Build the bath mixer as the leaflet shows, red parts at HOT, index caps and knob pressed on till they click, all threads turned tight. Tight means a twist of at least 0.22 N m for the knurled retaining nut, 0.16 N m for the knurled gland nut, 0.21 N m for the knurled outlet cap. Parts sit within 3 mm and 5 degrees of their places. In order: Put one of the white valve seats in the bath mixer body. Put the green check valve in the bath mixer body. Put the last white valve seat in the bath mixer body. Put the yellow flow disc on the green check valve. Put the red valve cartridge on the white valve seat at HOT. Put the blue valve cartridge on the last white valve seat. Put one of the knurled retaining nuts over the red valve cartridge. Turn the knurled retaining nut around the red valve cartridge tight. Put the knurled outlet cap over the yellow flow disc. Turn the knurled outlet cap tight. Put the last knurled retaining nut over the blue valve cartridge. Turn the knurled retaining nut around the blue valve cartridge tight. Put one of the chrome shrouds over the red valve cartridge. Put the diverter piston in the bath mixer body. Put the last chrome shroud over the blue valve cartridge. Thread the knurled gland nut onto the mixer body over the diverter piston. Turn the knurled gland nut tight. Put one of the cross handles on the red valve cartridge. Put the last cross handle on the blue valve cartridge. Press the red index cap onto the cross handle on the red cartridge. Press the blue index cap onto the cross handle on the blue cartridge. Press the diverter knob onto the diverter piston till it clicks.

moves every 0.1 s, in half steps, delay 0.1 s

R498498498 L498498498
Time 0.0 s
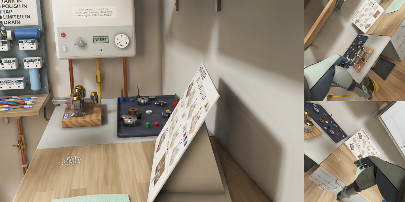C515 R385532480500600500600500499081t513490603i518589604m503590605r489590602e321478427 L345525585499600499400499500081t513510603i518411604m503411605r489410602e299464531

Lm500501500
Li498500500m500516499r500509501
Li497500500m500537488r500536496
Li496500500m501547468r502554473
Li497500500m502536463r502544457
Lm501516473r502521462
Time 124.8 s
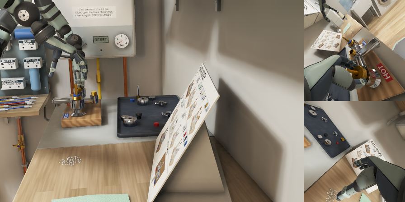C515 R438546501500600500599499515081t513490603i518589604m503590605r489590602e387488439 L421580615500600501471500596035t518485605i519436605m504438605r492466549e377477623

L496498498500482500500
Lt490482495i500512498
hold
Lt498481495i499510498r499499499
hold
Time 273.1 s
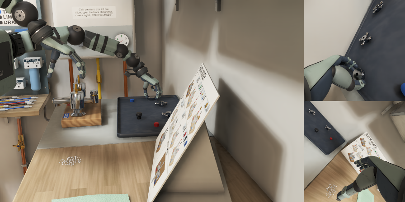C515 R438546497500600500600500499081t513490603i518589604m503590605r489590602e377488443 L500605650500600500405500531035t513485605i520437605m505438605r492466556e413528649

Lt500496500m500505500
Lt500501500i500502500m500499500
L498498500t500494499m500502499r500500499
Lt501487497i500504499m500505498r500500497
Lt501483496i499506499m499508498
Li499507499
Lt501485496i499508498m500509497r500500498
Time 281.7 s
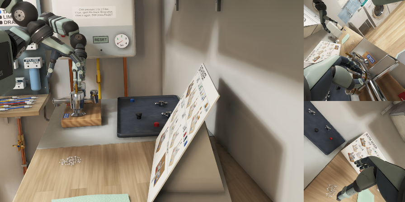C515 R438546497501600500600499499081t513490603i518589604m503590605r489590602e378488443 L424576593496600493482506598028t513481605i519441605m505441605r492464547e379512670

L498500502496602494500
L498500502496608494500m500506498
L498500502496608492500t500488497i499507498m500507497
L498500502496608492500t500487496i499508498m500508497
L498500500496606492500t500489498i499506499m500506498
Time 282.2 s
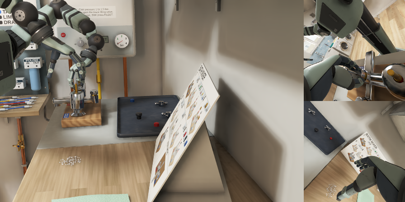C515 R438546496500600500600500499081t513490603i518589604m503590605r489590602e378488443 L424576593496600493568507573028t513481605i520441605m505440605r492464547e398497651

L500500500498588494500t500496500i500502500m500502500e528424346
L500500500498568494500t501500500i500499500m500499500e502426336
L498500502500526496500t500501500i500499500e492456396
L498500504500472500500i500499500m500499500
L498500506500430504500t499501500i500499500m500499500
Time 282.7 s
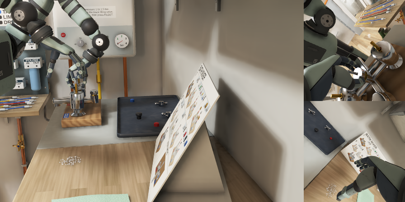C515 R438546496501600500600499499081t513490603i518589604m503590605r489590602e377488443 L424576592496600494599504514031t514483605i520440605m505439605r492464547e403478615

L498502506502404506500t499502500i500497500m500496500
L498502502502394506500t500503500i500497500
L498500498502390506500t500502500
L498498496504390508500
L498498496504390508500t499499500m501501500r500501502e424540588
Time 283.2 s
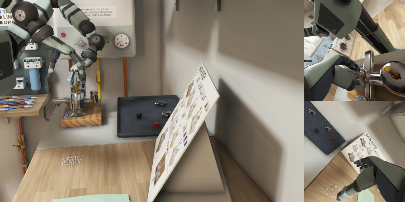C515 R438546497500600500600500499081t513490603i518589604m503590605r489590602e377488443 L425576593497600493554508584037t513485605i520436605m505435606r492464547e393487646

L498498498502402506500t499495500i500504500m501504500r500502509
L498498500502418506500t499494500i500505500m500505500r500502508
L498500500502464502500t500495500i500505500m500505500
L498500498500524498500t500499500i499500500m500501500
L500500498498570496500t501494499i499503500m500503499
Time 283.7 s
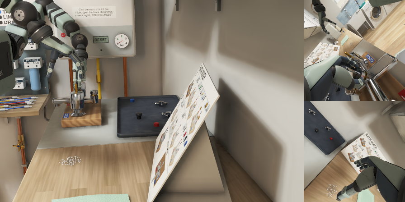C515 R438546497501600500600499499081t513490603i518589604m503590605r489590602e378488443 L424576593497600493480506598031t512482605i521438605m505438606r492466555e378494661

L500502498498598494500t501487497i499506499m500506498r500500498
L498500498496608492500t501483495i499508498m500508497
L496500498496610492500t500486496m500507498r500500497
L496500500498610492500t500486496i499508498
L496500500498610494500r500500498
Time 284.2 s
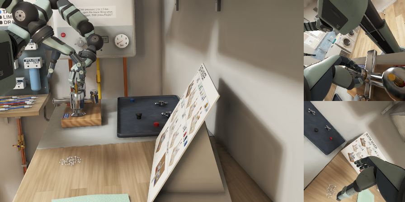C515 R438546497500600500600500499081t513490603i518589604m503590605r489590602e378488443 L425576593497600493562508578028t513480604i520439605m505440605r492466553e395487643

L496500500498600494500t500494499i500504500m500503499r500500499
L496500500498582494500t501500500i500499500m501500500r500500501
L496500502498536498500t501500500m500499500
L498500504500476502500t500500499i500499500m500499500
L498500506502430502500t499500500i500499500m500498500
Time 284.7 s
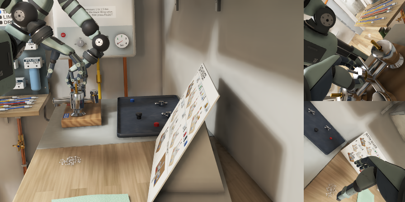C515 R438546496501600500600499499081t513490603i518589604m503590605r489590602e377488443 L424576592496600493599505514031t514482605i520438605m505439605r492466552e403478614

L498500506502404504500i500498500m500497500
L496500504502392506500t501501500i500498500
L496498500504390508500
L498498498504390508500
L498498498504392506500t499500500r500500503e424538588
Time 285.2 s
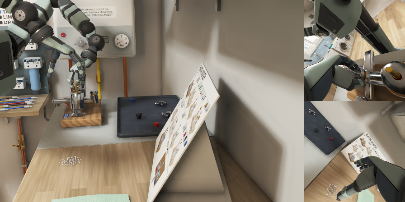C515 R438546497500600500600500499081t513490603i518589604m503590605r489590602e377488443 L424577593496600493554508584035t513483604i520436605m505436605r492466553e394487645

L498498498502402506500t499496500i500504500m500504500
L498498500502418506500i500505500m500505500
L498498500500464502500t500501500i500505500
L500500498500524498500t501500500i499500500m500501500
L500500498500570496500t501494499i499502500m500503499r500500499
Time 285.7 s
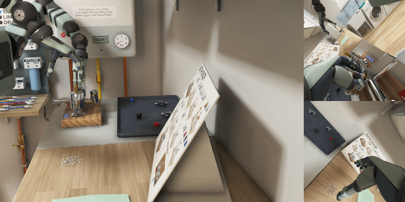C515 R438546497501600500600499499081t513490603i518589604m503590605r489590602e378488443 L424576593496600493481506598031t512482604i520439605m505438606r492466556e378493661

L500500500498596494500t501487498i499505499m500505498r500500497
L498500500496608492500t500488498
L496500500496610492500i500507499m500506499
L496500500496610494500t500489497i500508498m500507498r500500498
L496500500496608494500r500500498
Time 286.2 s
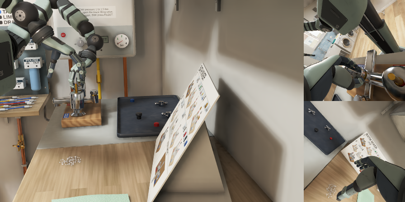C515 R438546497500600500600500499081t513490603i518589604m503590605r489590602e378488443 L425576593497600493562507578029t513480604i520438605m505439605r492466553e395486643

L496500500498598494500t500495499i499504499m500503499r500500499
L496498502498582494500t501500500i500499500m500499500r500500501
L498498502498536496500i500498500
L498500502500476500500t500499500m500498500
L498500506502430504500t499500500i500498500m500498500
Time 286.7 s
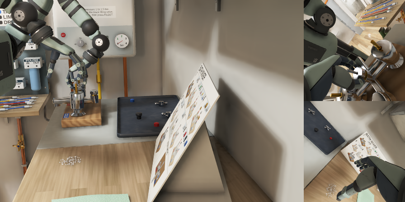C515 R438546496501600500600499499081t513490603i518589604m503590605r489590602e377488443 L425576592496600493599505514031t513482604i520438605m505439605r492466552e403478613

L496500508502404506500t500501500i500498500m500497500
L496500504502394506500m500499500
L496498500502390506500
L498498498504390508500t500502500r500500501
L498498498504392508500t499500500r500500503e426538588
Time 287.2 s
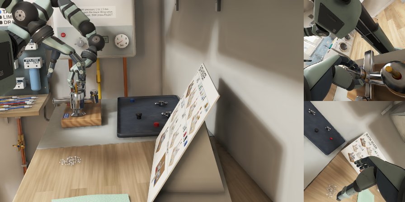C515 R438546497500600500600500499081t513490603i518589604m503590605r489590602e377488443 L424577593497600493554507584035t513483604i520436605m505436605r492466553e393486645

L498498498502402506500t500496500i500503500m500503500
L498498500502416504500t500495500i500504500m500505500
L498498500502444504500t500495500i500504500
L498500498500478502500t501501500i500504500m501500500
L498500498500496500500t502495499i499501500m500502499
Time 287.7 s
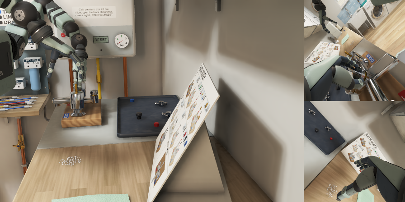C515 R438546497501600500600499499081t513490603i518589604m503590605r489590602e378488443 L424576593496600493475506597031t511482605i520438605m505439606r492466555e377493660

Lt503489497i499503499m500505498r500500498
Lt503482496i499505499m500508498
Li499506499m500507498r500500497
L498498498500508500500i499507499m500507498
L498500498500532498500r500500498
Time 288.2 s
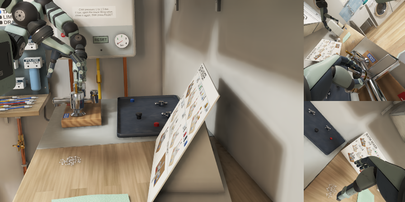C515 R438546497500600500600500499081t513490603i518589604m503590605r489590602e378488443 L424576593496600493473506596028t512480604i520439605m505439605r492466553e377493661

L498500498498562496500r500500498
L496500498498588494500r500500498
L496500498498602492500
L496500498496608494500t501485496r500500498
L496500500496610494500
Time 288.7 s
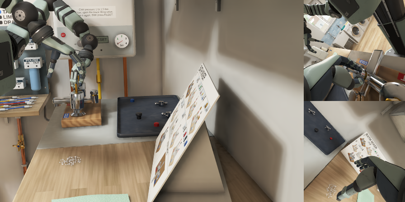C515 R438546497500600500600500499081t513490603i518589604m503590605r489590602e378488443 L425576593497600494535507593028t513480604i519439605m505440605r492466550e389489650

L496500500496610492500
L494500500498604492500t501490498i500505499m500505499
L496500502498590494500t500497500i500502500m500502500
L496498502498564496500t501500500i500499500m500499500r500500501
L496500502500506500500
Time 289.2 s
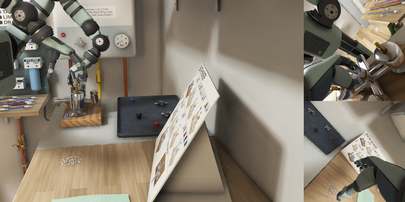C515 R438546496500600500600500499081t513490603i518589604m503590605r489590602e377488443 L425577592496600493597505523029t512481605i520439605m505440605r492466549e403479617

L498500504502450502500t500500499i500498500m500498500
L498500508502416504500i500498500m500498500
L496500506502398506500t500501500i500498500m500498500
L496500502502390506500
L498498498502390506500
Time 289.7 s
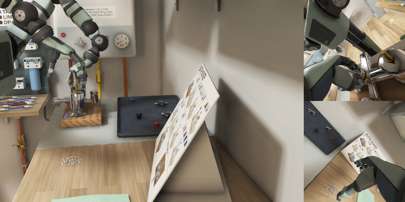C515 R438546497500600500600500499081t513490603i518589604m503590605r489590602e377488443 L424577593496600493577507563033t512483604i520436605m505437605r492466550e399483634

L498498498504390508500i500501500
L498498500504394508500t500498500i500502500m500502500r500500506e426532576
L498498500502408506500t500495500i500505500m500505500
L498498500502436504500t500495500i500505500
L500498500500494500500t501500500i500505500m501500500
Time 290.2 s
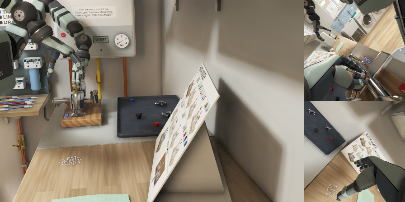C515 R438546497501600500600499499081t513490603i518589604m503590605r489590602e377488443 L424577593496600493490507599032t512482605i520438605m505438605r492467554e380492658

L500500498498550496500t502496499i500502500m500502499
L500500498498586494500t502490498i499504499m500505498r500500498
L498500500498604492500t501485497i499506499m500507498
L496500500496608492500t500489498i500505499m500505499r500500497
L496500500496610494500t499489497i500507498m500506498
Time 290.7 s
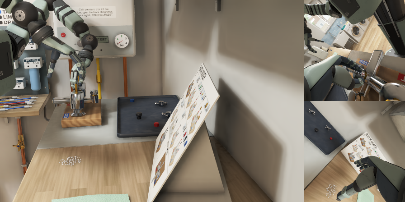C515 R438546497500600500600500499081t513490603i518589604m503590605r489590602e378488443 L425577593497600493535507593029t514480604i519438606m505439605r492466554e389488650

L496500500498610494500t499488497i500508498m500508498r500500498
L496498500498606492500t500493499i500505499m500505499
L498498500496590494500t501498500i500501500m500501500r500500501
L498498500498564496500t501500500i500499501m500499500
L498500502500508500500i500498501
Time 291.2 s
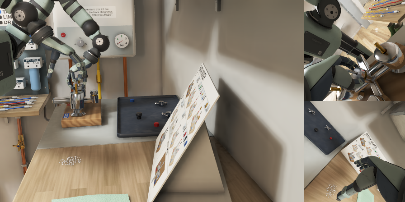C515 R438546496500600500600500499081t513490603i518589604m503590605r489590602e377488443 L425577592496600493597505523030t513481605i520438605m505439605r492466552e403479617

L498500504500450502500t499500500i500498500m500498500
L498500506502414504500m500498500
L496500506502398506500t500501500i500498500m500498500
L496500502502392506500i500499500m500499500
L496498500504390506500t501501500
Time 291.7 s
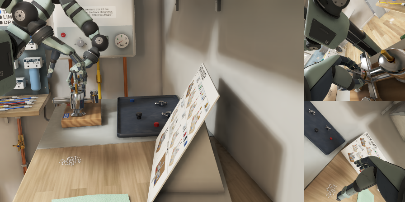C515 R438546497500600500600500499081t513490603i518589604m503590605r489590602e377488443 L425577593496600493577507563034t513483605i520436606m505436605r492466553e399483634

L496498498504390508500t500502500i500501500r500500501
L498498498502394508500t500497500i500503500r500500502e426530578
L500498500502408506500t500494500i500506500
L500498500502436504500t500495500i500506500
L498498500500494500500t500499500i500502500m500501500
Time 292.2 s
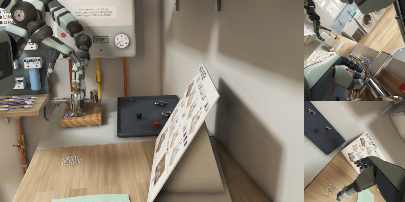C515 R438546497501600500600499499081t513490603i518589604m503590605r489590602e377488443 L424577593496600493490507599033t513482605i520438606m505436605r492466555e380491657

L498500498498550496500t501493498i499505499m500504499
L500500498498586494500t502487497i498508498m500506498r500500497
L500500498498604494500t501486496m500506498
L500500498498610492500t500486496i499508498
L498498498496610492500t499485496m500506499r500500498
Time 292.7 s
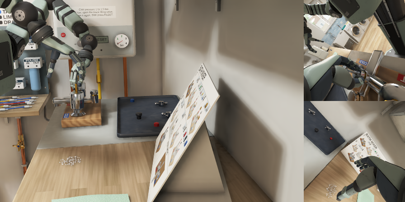C515 R438546497501600500600499499081t513490603i518589604m503590605r489590602e378488443 L424577593496600493534508594028t514480604i520439606m505438605r492466553e390488649

L498498498496610492500t499486496i499509498r500500498
L498500498498608494500t499490498i499506499m500504499
L498500498498594494500t500497500i500502500m500501500r500500501
L496498498498564496500t501500500i500499500m500499500
L496498500500506500500t500500499i500499500
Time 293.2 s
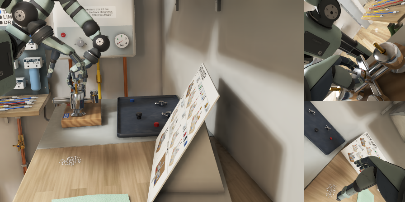C515 R438546496500600500600500499081t513490603i518589604m503590605r489590602e377488443 L425577593496600493597505523029t514480605i520439606m505439605r492466551e403479616

L498500502502450502500i500498500m500498500
L498502506502414504500t498500500m500498500
L496500506502396506500t499500500i500498500
L496498502502392506500i500499500
L498498498502390506500t500501500r500500501
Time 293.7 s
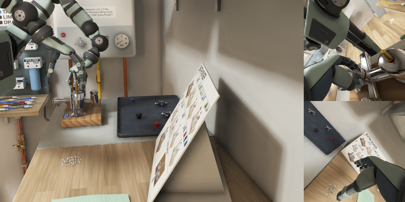C515 R438546497500600500600500499081t513490603i518589604m503590605r489590602e377488443 L425577593496600493577507563034t514482604i520436606m505436605r492466552e399483633

L498498498504390508500m500501500e428532596
L498498500504394508500t499499500i500503499r500500503
L498498500502410506500t499496500i500506499m500504500
L498498500502430504500i500505500m500504500
L498498498502462502500t500501500i500499500m500504500
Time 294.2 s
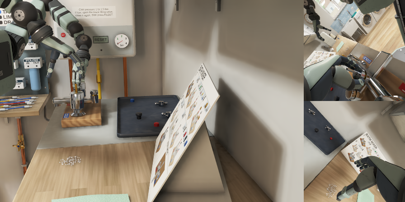C515 R438546497501600500600499499081t513490603i518589604m503590605r489590602e377488443 L424577593496600493490507599032t513483604i520438605m505437605r492466555e380490657

L500500500500488500500t500497500i499500500m500501500
L500500500500498500500t501490498i499503499m500503499r500500498
Lt501485497i499506499m500505498
Lt501489498m500504499r500500497
L498500500500508498500t501489498m500505499
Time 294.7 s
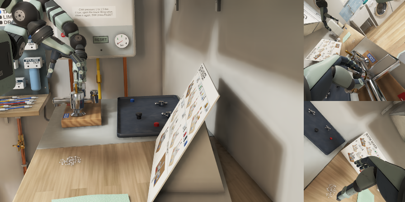C515 R438546497500600500600500499081t513490603i518589604m503590605r489590602e378488443 L424577593496600493473506596030t513481604i520439605m505439605r492466554e377490658

L498500498500534498500r500500498
L498500498498562496500r500500498
L498500498498586494500r500500498
L498500500498602494500
L498500498496608494500t499488497i500507499m500506498r500500498
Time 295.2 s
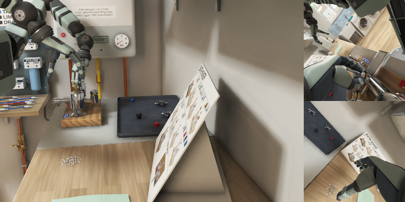C515 R438546497501600500600499499081t513490603i518589604m503590605r489590602e378488443 L425577593497600493515507599029t514481605i520439605m505439605r492466551e385488653

L498500498496610494500t499486497i500508499m500507498
L496500500496610492500t499485496r500499498
L496500500498604492500t500489498i499506499m500505499
L496500500498592494500t501497500i500501500m500501500r500500501
L496500500498564496500t501500500i500499500m500499500
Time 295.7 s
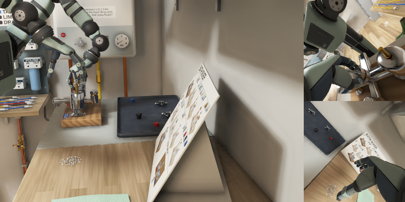C515 R438546497500600500600500499081t513490603i518589604m503590605r489590602e377488443 L425577592496600493592506538028t513480605i520440605m506439605r492465548e402480623

L498500502500506498500t501500500
L498500504502450502500t499500500i500498500m500498500
L498500506502416504500t499500500m500498500
L498500506502398506500t499501500i499498500
L498500502502392506500t500501499i500499500
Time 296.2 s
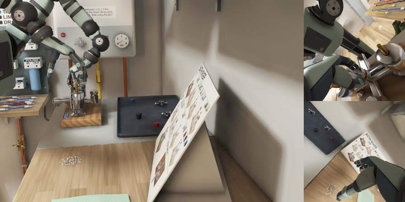C515 R438546496501600500600499499081t513490603i518589604m503590605r489590602e377488443 L425577592496600494588506546033t514483605i520437605m506437605r492466550e402481625

L496498500504390506500
L496498498504390508500e426530598
L498498498502394508500t499498500i500502500m500502500r500500506
L498498500502408506500t499496500i500506500m500505500
L498498500502436504500r500500505
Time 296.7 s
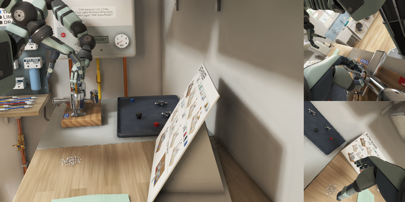C515 R438546497501600500600499499081t513490603i518589604m503590605r489590602e377488443 L424577592496600493506507600034t513484604i520436605m506437605r492466551e384489654

L500500500500494500500t500501500i500506500m499500500
L500500500498550496500t501496499i499502499m500503499
L500500500498586494500t501490498i499504499m500505498r500500498
L500500500498604492500t501483496i499507498m500508498
L498500498498610492500t500485497r500500497
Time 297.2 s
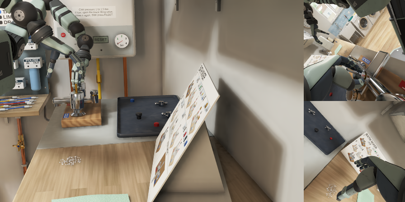C515 R438546497501600500600499499081t513490603i518589604m503590605r489590602e378488443 L424577593496600493515507599030t514482604i520439605m505439605r492466555e386488652

L498500498496610494500i499509498
L496500500496610494500t499486497r500500498
L496500500498606492500t499490498i499506499m500505499
L496500500498590494500t500497500i500502500m500501500r500500501
L498500500498564496500t501500500i500499500m500499500
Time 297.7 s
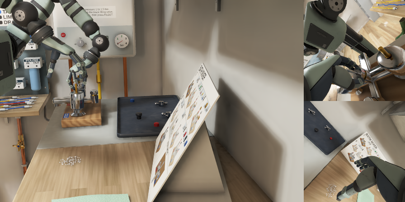C515 R438546496500600500600500499081t513490603i518589604m503590605r489590602e378488443 L425577592496600493592506538028t513481604i520439605m505440605r492466552e402480622

L498500502500506500500t501500500
L498500504502450502500t500500499i500499500m500498500
L498502506502414504500i500499500m500498500
L496502506502398506500t500501500i500498500m500498500
L496498502502392506500i500498500
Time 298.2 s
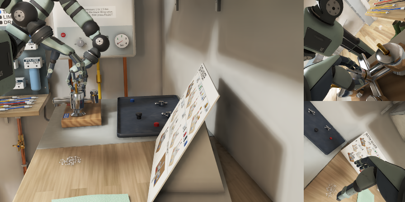C515 R438546496501600500600499499081t513490603i518589604m503590605r489590602e377488443 L425577592496600493588506547032t514483604i520437605m505438605r492466553e402481625

L498498500504390506500
L498498498504390508500
L498498498502394508500t499498500i500503500r500500502
L498498500502408506500t499495500i500505500e436518554
L498498500502436504500i500506500
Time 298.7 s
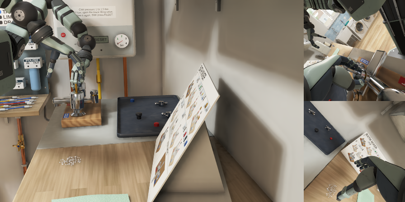C515 R438546497501600500600499499081t513490603i518589604m503590605r489590602e377488443 L424577592496600493506507600035t513484604i520436605m505437605r492466554e384487653

L498498500500496500500t500501500i500506500
L498500498500552496500t502496499i499503499m500503499
L500502498498586494500t502490498i499505499m500505499r500500498
L500500500498602494500t502483496i499507498m500508498
L498500500496608492500t500484496i499508498m500506498r500500497
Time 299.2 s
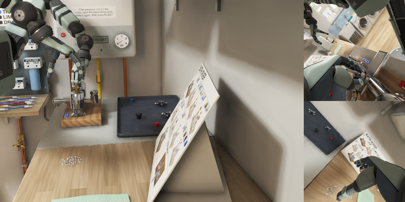C515 R438546497501600500600499499081t513490603i518589604m503590605r489590602e378488443 L424577592496600493515507599030t514481604i520439605m505438605r492466555e386487652

L498500498496610492500i499510498m500507498
L498500498498610494500r500500498
L496500498498606494500t500490498i499507499m500505499
L496500500496592494500t500497500i500502500m500501500r500500501
L498500500496564496500t501500500i500499500m500499500
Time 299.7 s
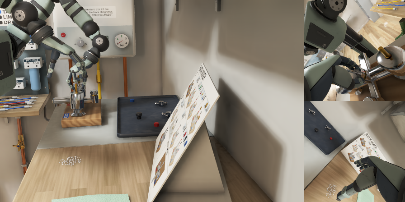C515 R438546497501600500600500499081t513490603i518589604m503590605r489590602e378488443 L425577592496600494592506538028t513480604i520440605m505439605r492466551e403480621

L498500502500506498500i500499500
L498500504502450502500t499500500i500498500m500498500
L498500506502414504500m500498500
L496500506502396506500t500500499i500498500
L496500502502390506500i500499500m500500499
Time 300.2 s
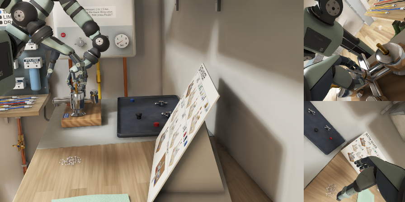C515 R438546496501600500600499499081t513490603i518589604m503590605r489590602e377488443 L425577592497600494588506546033t513483605i520437606m505437605r492466553e402480624

L496498498504390506500m500501500
L498498498504392508500
L498498500502396508500t499500501i500503500r500500503
L498498500502408506500t499502501i500506500m500504501e436518554
L498498500502428504500
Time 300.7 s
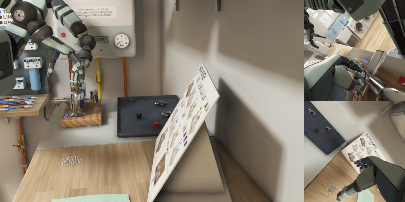C515 R438546497501600500600499499081t513490603i518589604m503590605r489590602e377488443 L424577593496600493506507600033t514483604i520437606m505437605r492466553e384487652

L500498500502462502500t499500500i499502500m501500500
L500500500500488500500t500493499i499503499m500502499r500500499
Lt500487497i499506498m500505497r500500497
Lt501486497i499507498m500506498
L498498500500508500500t501486497
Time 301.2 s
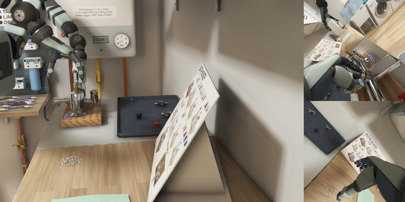C515 R438546496500600500600500499081t513490603i518589604m503590605r489590602e378488443 L424577592496600493472506596030t513482604i520440605m505440605r492466554e378488656

L498498500500534498500t501482495i498510498m500507498r500500498
L500500500500562496500t501484496i498509498r500500498
L500500500498588494500t500487497m500506498r500500498
L498500498496602492500t500486497r500500498
L498500500496608492500t500484496i499511498m500507498r500500498
